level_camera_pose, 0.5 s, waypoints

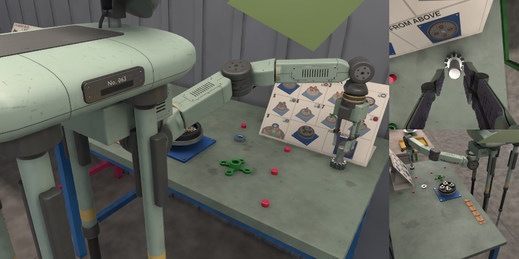R 492 507 949, 0 100 0, 61 0 -79, 33. Base. Camera 600, 0 44 90, 100 -1 0
R623627487500600500561500421033 B500500500

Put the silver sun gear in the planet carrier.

R623631487500600500561500421033
